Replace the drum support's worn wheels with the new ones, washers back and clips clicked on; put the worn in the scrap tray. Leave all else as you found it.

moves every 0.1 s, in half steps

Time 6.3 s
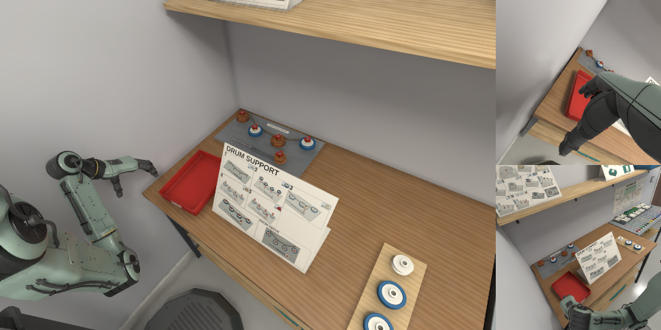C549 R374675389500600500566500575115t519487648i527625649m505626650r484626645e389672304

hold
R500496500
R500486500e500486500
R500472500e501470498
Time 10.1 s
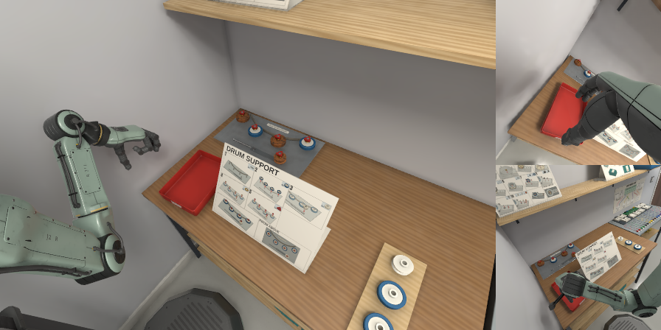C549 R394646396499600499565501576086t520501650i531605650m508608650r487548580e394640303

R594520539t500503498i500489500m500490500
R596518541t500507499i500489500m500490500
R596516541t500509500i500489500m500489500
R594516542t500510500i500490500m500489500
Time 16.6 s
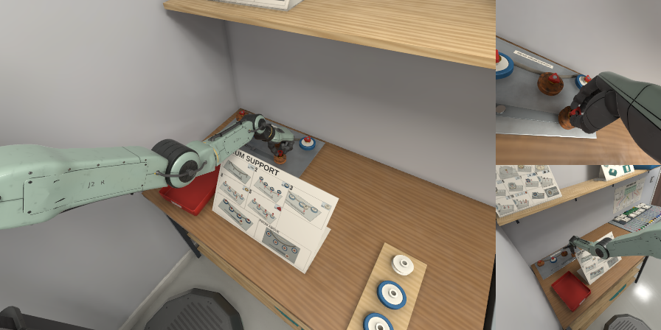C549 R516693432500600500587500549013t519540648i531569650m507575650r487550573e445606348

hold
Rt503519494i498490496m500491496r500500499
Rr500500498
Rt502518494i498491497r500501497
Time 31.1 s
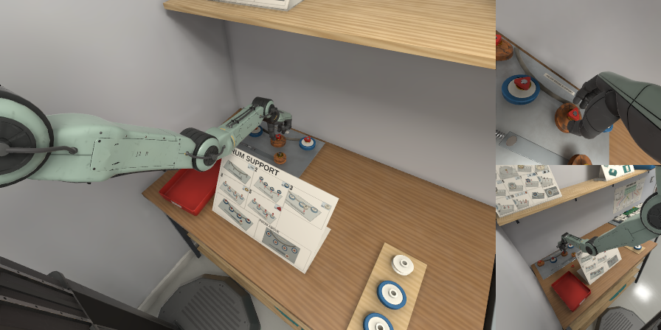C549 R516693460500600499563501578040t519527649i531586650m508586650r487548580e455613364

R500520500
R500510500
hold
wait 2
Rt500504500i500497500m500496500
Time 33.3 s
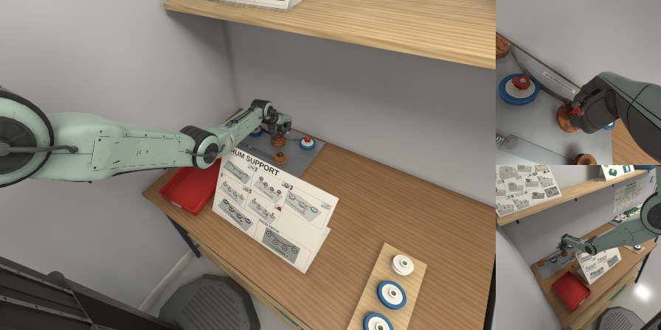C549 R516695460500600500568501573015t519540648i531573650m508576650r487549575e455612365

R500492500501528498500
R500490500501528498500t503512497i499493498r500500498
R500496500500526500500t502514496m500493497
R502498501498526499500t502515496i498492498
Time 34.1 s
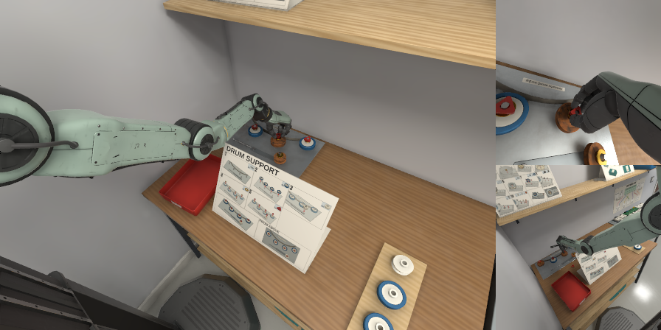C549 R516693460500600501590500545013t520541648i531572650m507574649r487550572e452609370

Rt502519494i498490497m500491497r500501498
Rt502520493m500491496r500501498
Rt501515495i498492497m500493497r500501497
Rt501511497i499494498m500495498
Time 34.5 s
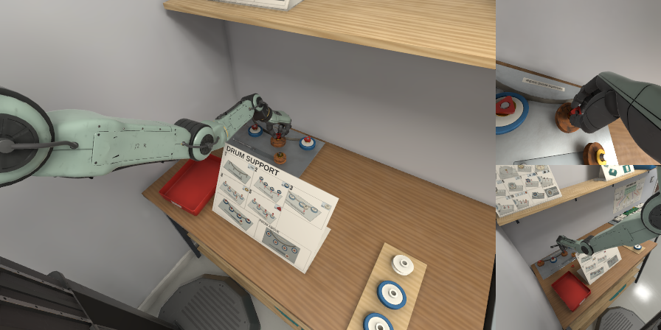C549 R516693460500600500589500545013t520541648i531572650m508574650r487551569e452609370

Rt500508498i499495499m500496499
Rt500507498i499496499m500497499
R500494500t500506499m500498499
R500484500t500505499i499497499r500500501
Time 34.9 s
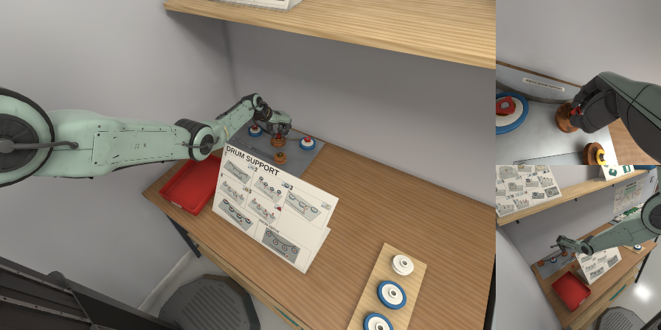C549 R516693460500600500589500545014t520540649i531572650m507574650r487552568e452610370

R497474500t500504499r500499502
R494466500m501498500
R480464504499494502500m501499500r500499502
R457470510499488502500r500499502
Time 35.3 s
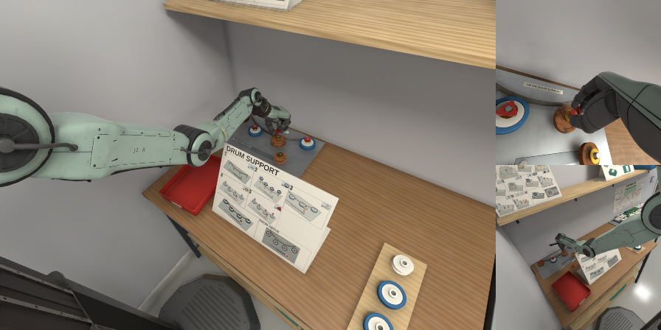C549 R514686460500600500589500546015t519539649i531572650m508575650r487551570e449613367

R435480517500482500500m500498499r500499502
R416494520500476500500
R405504523500472500500
R404508525500472500500t501505499
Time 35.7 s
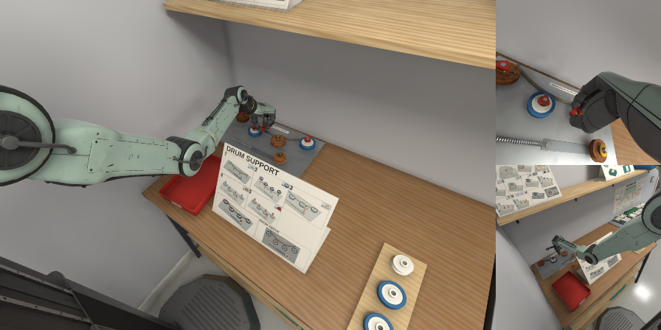C549 R497684464500600500579500561015t519539649i531572650m508575650r487550572e441619364

R405512526499472502500
R408516526499472502500t501504499
R408520526502474501500i499498499
R407524527502474501500r500500501
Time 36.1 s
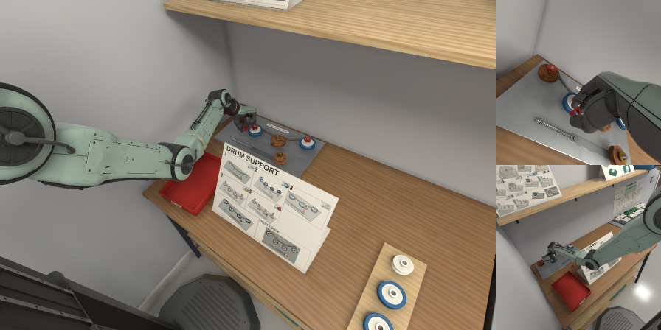C549 R476687470500600500565500576016t520539649i531572650m508575650r487550572e434622362

R410528527500472500500
R413530527500472500500
R424538524500478503500
R440546520500484503500
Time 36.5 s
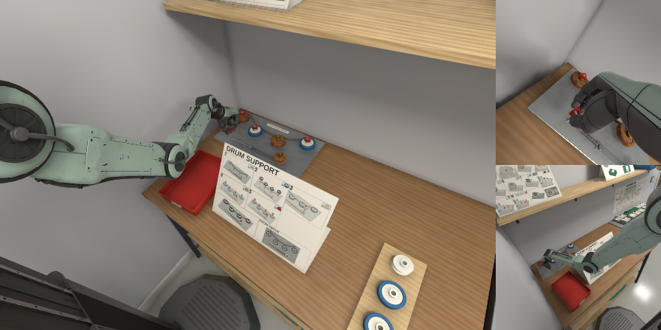C549 R458693475501600499550500587016t520539649i531573650m508575650r487550573e429621365

R463548512502488501500t500505498i500497499
R485542505
R497536500t500505499
R501528498
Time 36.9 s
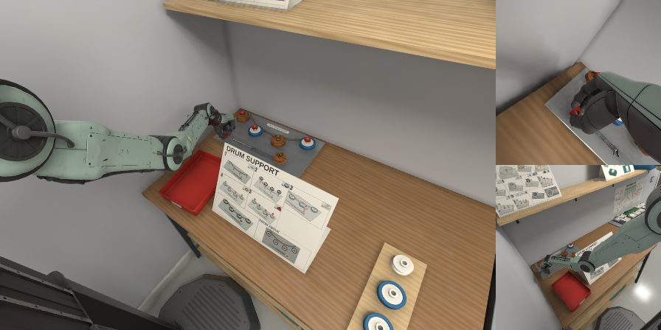C549 R451704478500600500544500590015t520539648i531573650m508575650r487550573e428618369

R501520498t500504499
hold
hold
Rt501504499
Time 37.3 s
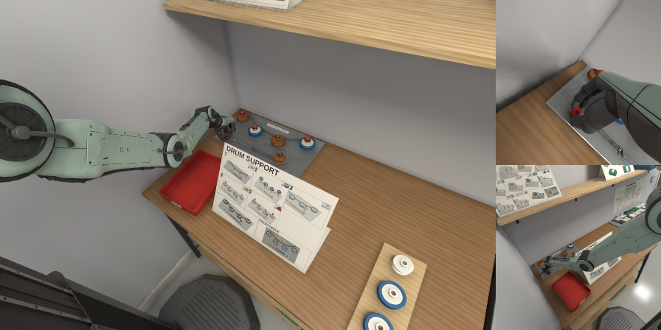C549 R451707478500600500544500590015t519539648i531572650m508575650r487550573e428617370

hold
Rt500502500i500499500m500499500
Rt499500500i500499500m500500501
Rt500499500i500501500m500501500
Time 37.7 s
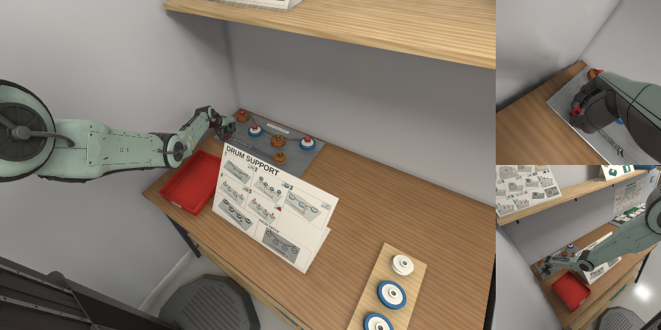C549 R452706478500600500544500590016t519538649i532573650m508575650r487550573e428617370

hold
Rt500499500i500502500m500502500
Ri500502500m500502500
Rt500494500i500506500m500506500
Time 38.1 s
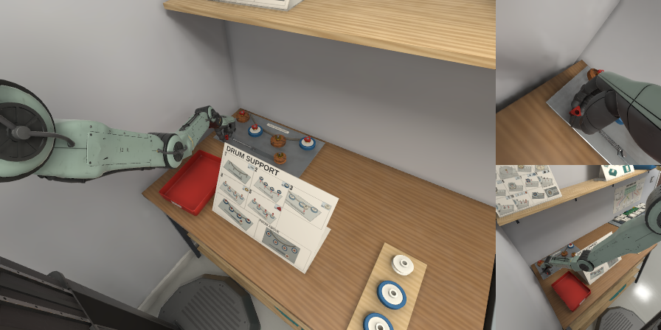C549 R451706478500600500544500590019t519537649i532575650m508576650r487550573e428617370

Rt500489500i500511500m500510500r500499503
Rt500486499i499513499m500512499r500499505
Rt500492500i498511499m500509499r500499505
Rt500499500m501505499r500500504
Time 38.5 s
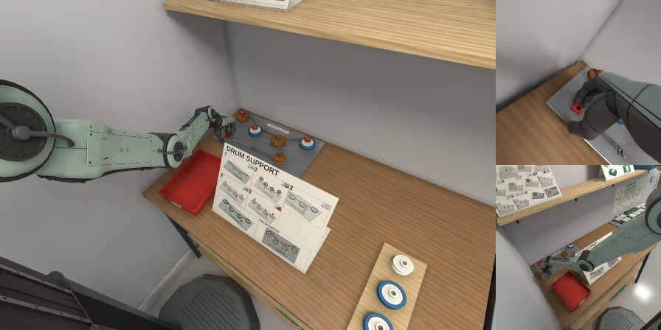C549 R451707478500600500544500590045t519524648i531589649m508589649r487548577e428617370

hold
Ri499500500m501500500
Ri499498500m500498500
Ri500497501m500497501
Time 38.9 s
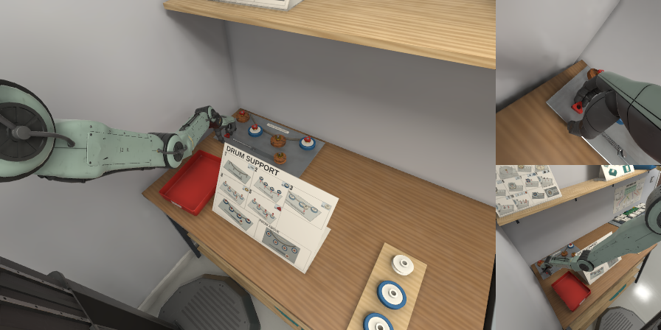C549 R451707478500600500544500590045t519526648i530590649m508590649r487549579e428617370

Ri500497501m500497501
Ri500497500m501497500
Ri500497500
Rm501498500
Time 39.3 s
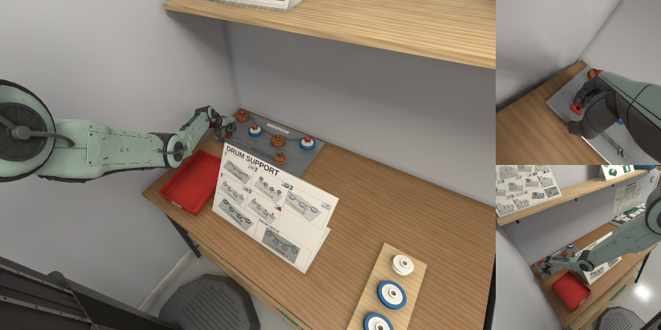C549 R451707478500600500544500590041t519526648i531587650m508587650r487549579e428617370

hold
hold
Ri499499500m500499500
R500492500
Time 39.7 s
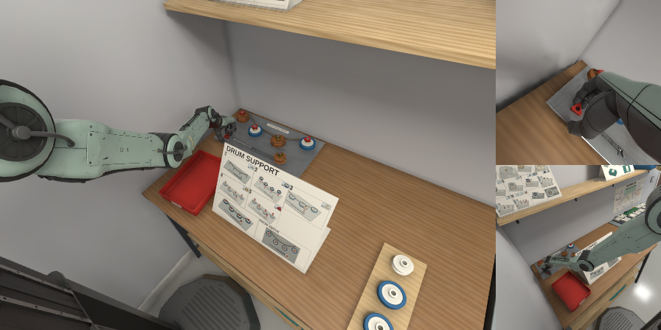C549 R451707478500600500544500590040t519526648i531585650m509586650r487549579e428617370

R500482500
R500470500
R501458498
R500450500
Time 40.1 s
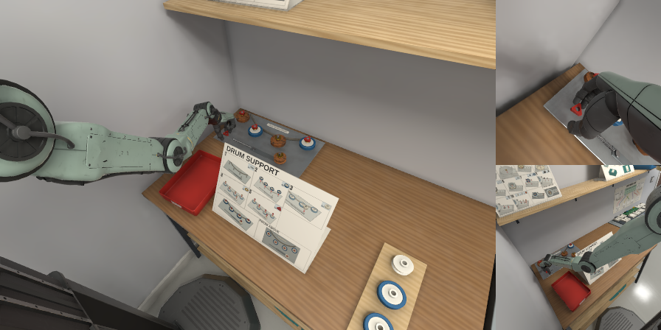C549 R452700478500600500544500590040t519526648i530585650m508585650r487549579e427620367

R500448500i500501500m500501500
R500456500
R500466500
R500482500
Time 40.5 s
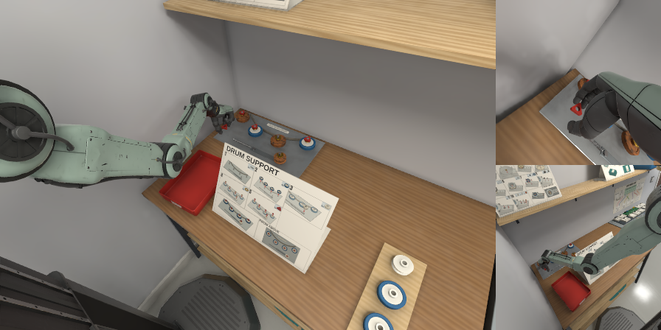C549 R452690478500600500544500590040t519526648i531586650m508586650r487549579e427622364

R500494500
hold
hold
Rt500499501i500502501m500499500
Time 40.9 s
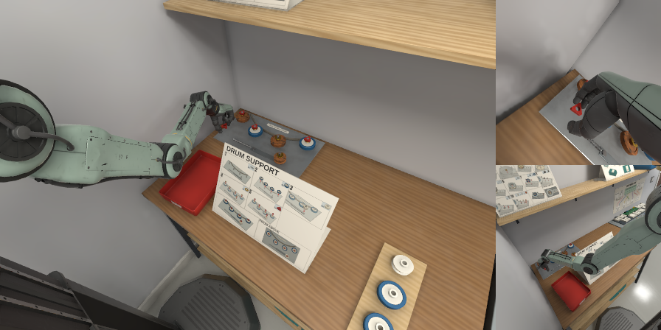C549 R452689478500600500544500590041t519526648i531586650m508586650r487549579e427622364

Rt500491502i499511502m499492495
Rt500477502i496524502m498476476
Rt501469500i494531499m499469453
Rt501474498i493525497m501478454
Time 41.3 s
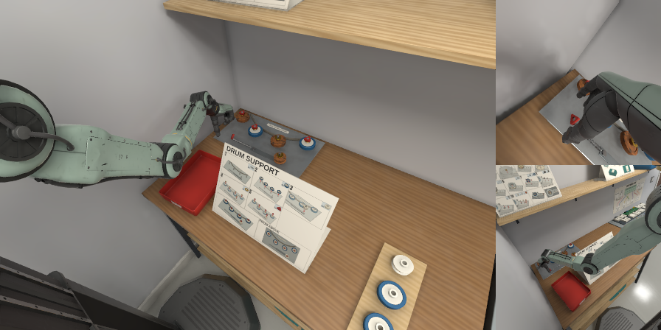C549 R452689478500600500544500590068t520499650i526616651m507555612r487549579e427622364

Rt500483497i493514496
Rm501499487
Rm501500494
Rm500500496
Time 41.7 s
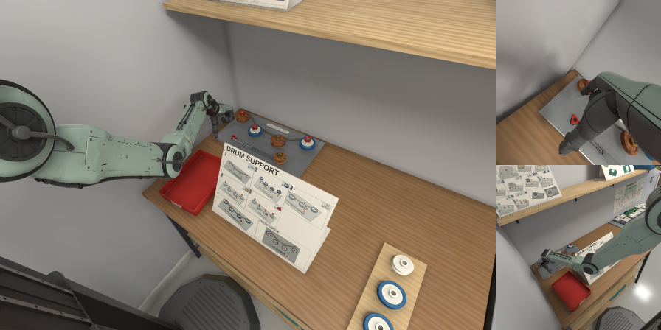C549 R452689478500600500544500590082t520487648i520625648m508552591r487549579e427622364

R507500498t500507501i499496501m500500498
R521500494t500511501i499493501
R536498489500502500500t500512501i500490501
R553498485500504500500t500511500i500490500
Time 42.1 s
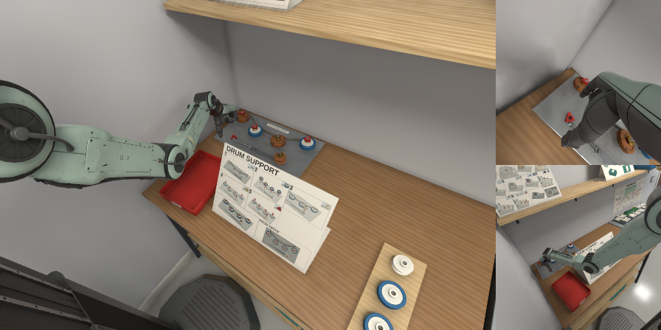C549 R456689477500600500544500590067t520498649i519617650m508552590r487549579e429622364

R564498482500504500500t500510500i500490500
R572496481500504500500t500510499i500491500
R577494479500506500500t500510494i500490498
R581494478500506500500t501511487i500490492
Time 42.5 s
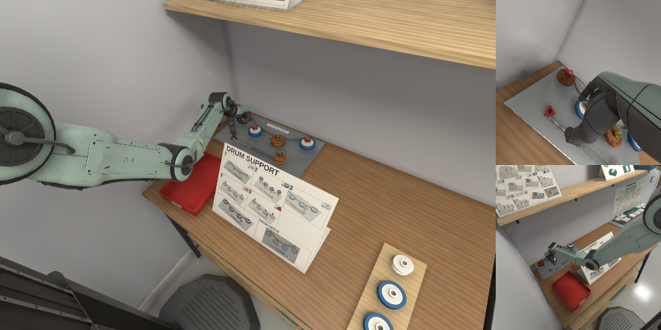C549 R471689472500600500548500588047t520512647i520603649m508552590r487549579e435622362

R581494478500504500500t501510484i501490487
R581494478500504500500t501505488i502491484
R581494478500506500500t501505492i502491489
R581494478498506499500t501507496i501497494
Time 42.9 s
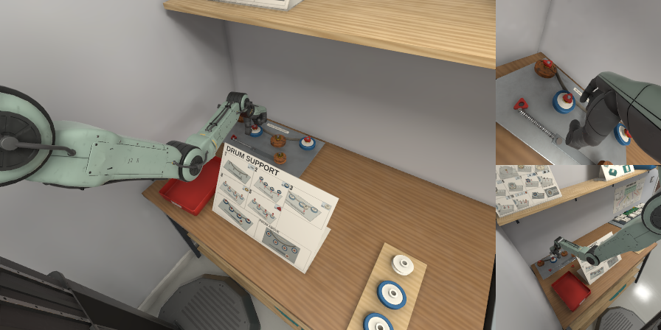C549 R489687467499600500551500586029t522522631i522589632m508552590r487549579e442620361

R581494478498504499500t501504498i501497499
R579498476500504500500i500497500
R575502478501506498500
R567510481t500502500i500498500
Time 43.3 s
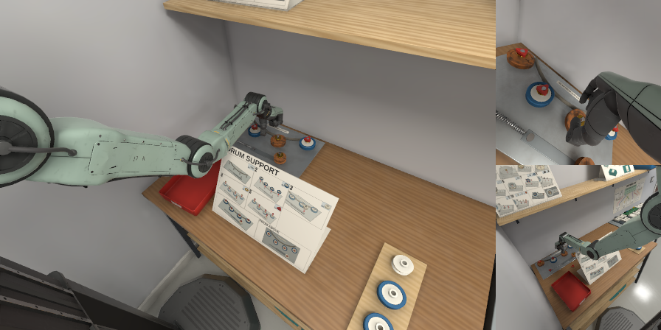C549 R509688462500600500554500584023t522527629i522585631m508552590r487549579e451617362

R556516485500504500500i500498499m500500499
R542522489t500501500i500499500m500501500
R525526493i500499500m500501500
R511528496i500501500m500500501
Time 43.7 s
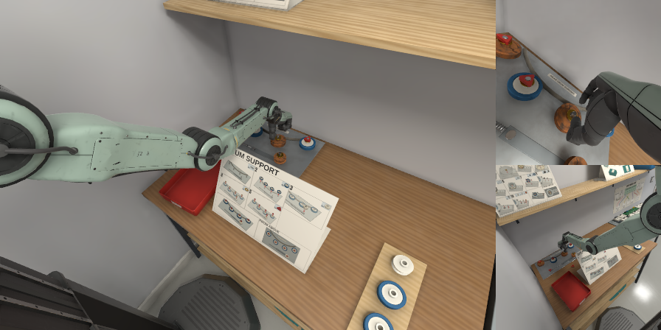C549 R517693460499600500555501583021t522528629i523583630m508553589r487549579e457612364

R503520500
R500508500501502498500
hold
hold
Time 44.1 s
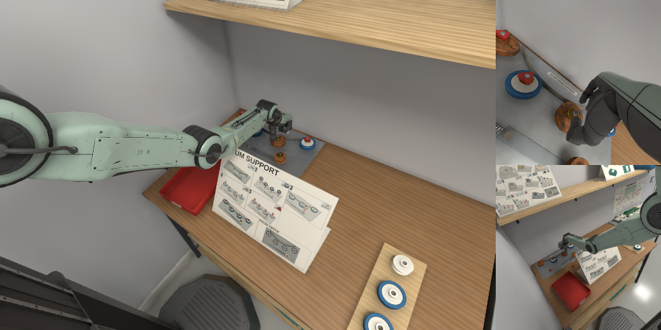C549 R517694460500600500556500583021t522528629i523585630m508553590r487549579e457611364

hold
hold
R500512500
R501522498
R501524498
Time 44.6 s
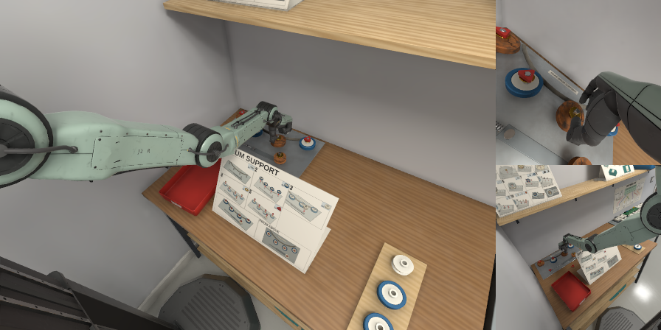C549 R517697459500600500556500583021t522528629i523585630m508553590r487549579e458610365

R502520501
R500514500
hold
hold
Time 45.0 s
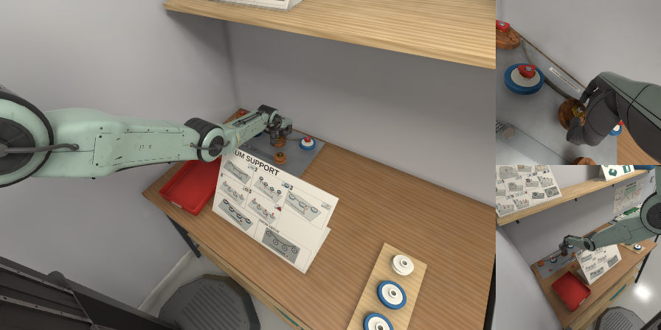C549 R517700460500600500556500583021t522528629i523585630m508553590r487549579e459608367

hold
Rt500502500i500499500
Rt500505500i500495500
hold
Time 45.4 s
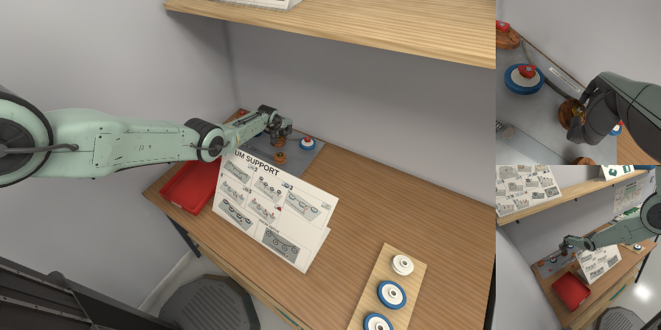C549 R517700459500600500556500583019t522530629i523583630m508553590r487549579e459608367

Ri501495500
Ri501495500
Rt500501500
Rt500502500i500495500
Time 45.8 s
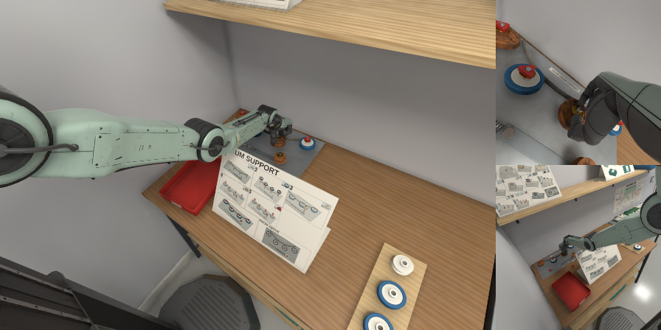C549 R517700460500600500556500583012t522533629i524577630m508552590r487549579e459608367

Rt500503500i500501500
Rt500501499i500499499m500500499
Rt500502498i500497498m500500496r500500497
R500498500
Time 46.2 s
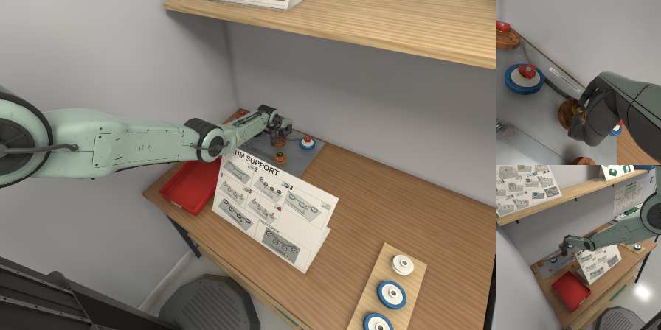C549 R517700459500600500556500583011t522534628i523577630m508553587r487549578e459608367

R500488500t500501500m500500496r500500496
R500478500i501497499m500500496r500500497
R500472500m500500496r500501497
R497468500500498500500
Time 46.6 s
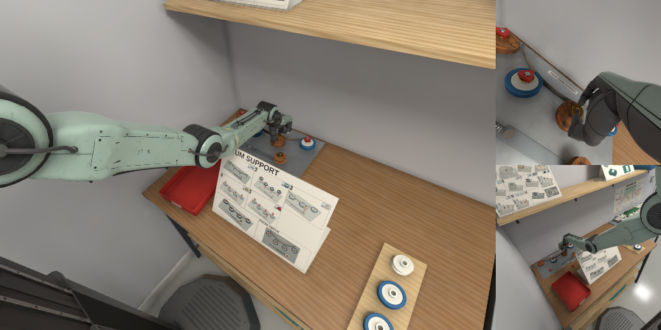C549 R517695460500600500556500583011t522534629i524577630m508553582r487549574e458611365

R482464505500494500500
R463464512500490500500
R438470520500486500500
R415482524499480502500
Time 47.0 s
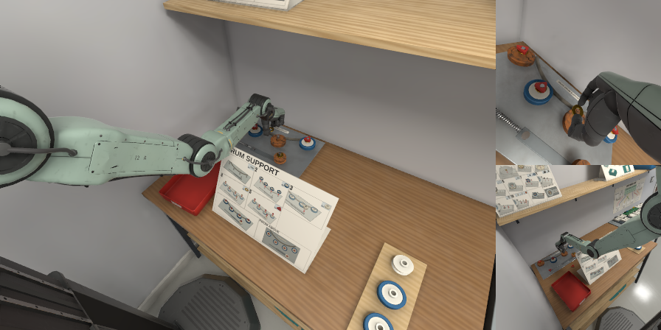C549 R506688463500600500548500588011t522534629i524577630m508553582r487550573e452616362

R405492526499476502500t500502499i500496499m500500499r500500499
R404496528500474500500t500503499r500500498
R402504524500474500500i500495499m500501498r500501498
R403506519499476502500m500501497r500501498
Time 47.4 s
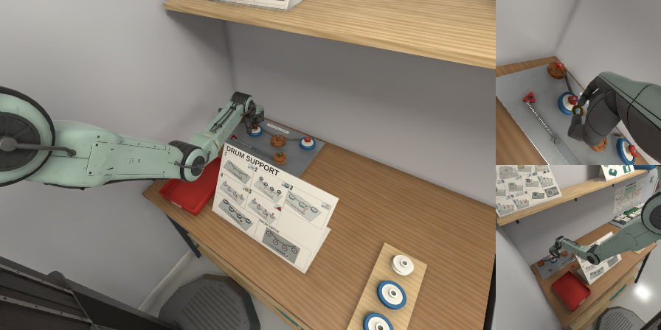C549 R485688468501600500530500595012t523534629i523576631m508553580r487550571e444620361

R402512515500476503500r500501498
R403516514502474501500t500503498i501496498
R403520511500474500500
R404522506499474502500
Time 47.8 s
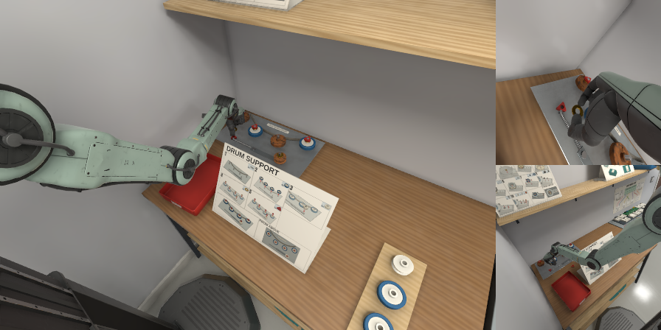C549 R463692471501600500511500599012t523534629i524576631m508554578r487551570e436623360

R404526504500474503500
R405532502502476501500m500500501r500500501
R406536501502476501500
R412540500500476503500
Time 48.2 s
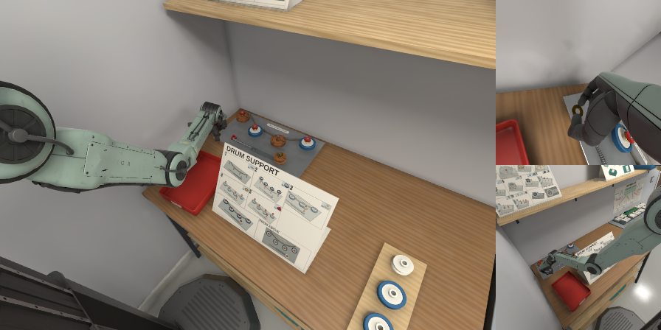C549 R442699471500600500492500600012t523534629i524576631m508554579r487551570e430625359

R428546501499480502500
R445550499500486500500m500500499r500500499
R472546499502492501500
R491540498
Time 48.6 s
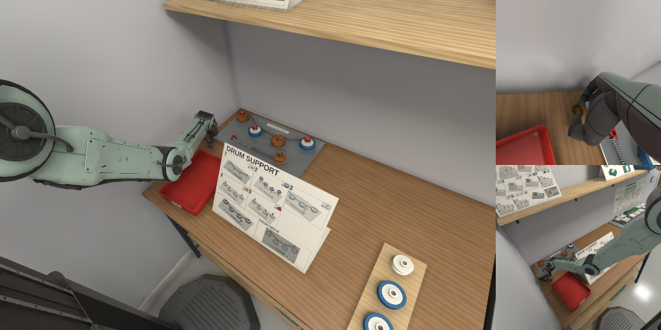C549 R432710471500600499483501598012t523534629i524576631m508554578r487551570e427623362

R500532500
R500526500
R501514498
Rt499502499i500496498
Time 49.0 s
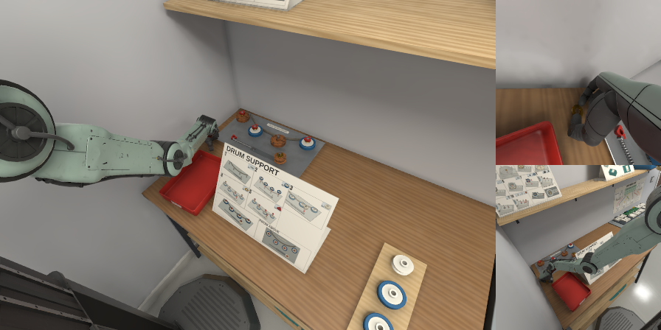C549 R432714471500600500483500598012t523534629i524576630m508554578r487551570e428621365

Rm500500501r500499501
hold
Ri501497499
Rt500501500i500499500m500500499r500501499
